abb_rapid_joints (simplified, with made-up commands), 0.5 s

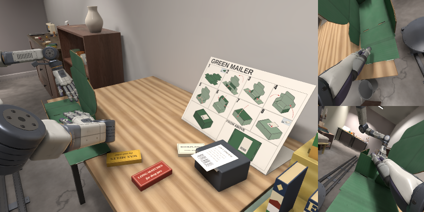R joints 34 51 -69 84 140 -56 -98, 402 -140 812, -17 53 -83, 6 85 53, 28, tips 56 104 74, 27 143 97, 4 150 106, -18 145 97, -40 122 85. L joints 25 44 -31 91 64 -81 -51, 491 299 820, -9 29 -95, -28 91 30, 30, tips 56 -104 75, 27 -144 97, 3 -155 100, -18 -145 97, -39 -122 85. Torso joints 754. Base. Camera 209 -900 1293, 56 70 -44, 78 -63 0
T_ROB_R: MoveAbsJ [34.3,51.0,-69.3,84.3,140.5,-56.1,-98.4], v10, fine, tool0;
T_ROB_R: g_MoveTo 27.6;
T_ROB_R: Set_thumb [55.7,104.1,74.1];
T_ROB_R: Set_index [27.2,143.4,97.1];
T_ROB_R: Set_middle [4.1,149.9,106.4];
T_ROB_R: Set_ring [-17.7,144.8,97.3];
T_ROB_R: Set_little [-39.9,121.8,85.5];
T_ROB_L: MoveAbsJ [25.3,43.8,-31.2,91.1,64.5,-80.6,-51.1], v10, fine, tool0;
T_ROB_L: g_MoveTo 30.3;
T_ROB_L: Set_thumb [55.6,-103.8,74.7];
T_ROB_L: Set_index [26.5,-143.6,97.0];
T_ROB_L: Set_middle [3.3,-154.8,100.4];
T_ROB_L: Set_ring [-17.8,-144.7,97.5];
T_ROB_L: Set_little [-39.4,-122.5,85.4];
Set_torso [753.7];
Set_base [0.0,0.0,0.0];

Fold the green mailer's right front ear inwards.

T_ROB_R: MoveAbsJ [34.4,50.2,-69.8,82.9,140.2,-56.7,-98.0], v20, fine, tool0;
T_ROB_R: g_MoveTo 28.3;
T_ROB_R: Set_thumb [54.2,103.3,75.9];
T_ROB_R: Set_index [27.5,143.0,97.5];
T_ROB_R: Set_middle [4.1,153.3,102.1];
T_ROB_R: Set_ring [-18.0,145.3,96.7];
T_ROB_R: Set_little [-40.3,120.6,88.3];
T_ROB_L: MoveAbsJ [26.9,43.4,-31.7,90.3,64.8,-82.1,-51.9], v20, fine, tool0;
T_ROB_L: g_MoveTo 28.7;
T_ROB_L: Set_thumb [56.0,-103.9,74.7];
T_ROB_L: Set_index [26.5,-143.5,97.1];
T_ROB_L: Set_middle [8.8,-151.6,101.6];
T_ROB_L: Set_ring [-18.1,-144.4,97.5];
T_ROB_L: Set_little [-39.4,-122.6,85.2];
